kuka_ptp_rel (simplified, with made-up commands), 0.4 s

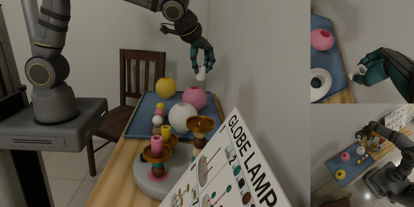R joints -2 13 -3 96 32 44 -55, 536 66 234, 0 0 -100, 81 58 0, 20, tips 13 24 104, 19 56 105, 4 56 105. Torso joints 505. Base. Camera 479 -659 410, -12 92 -38, 99 12 -3

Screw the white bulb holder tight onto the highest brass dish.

PTP_REL {A1 9.46, A2 7.06, A3 -5.96, A4 -9.64, A5 7.68, A6 18.28, A7 -23.84}
GRIP(5.1)
